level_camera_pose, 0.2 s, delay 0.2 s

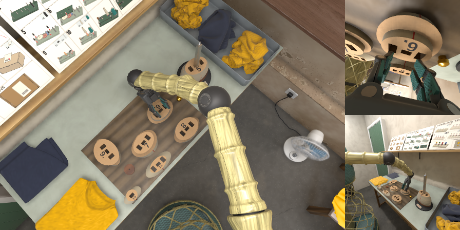R -66 1367 396, 49 74 -46, 69 -1 73, 55. Base. Camera 1452, -1 97 26, 100 1 0
R483842349549574454569499573055 B500500500

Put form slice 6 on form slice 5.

R483847349549574455568499573055
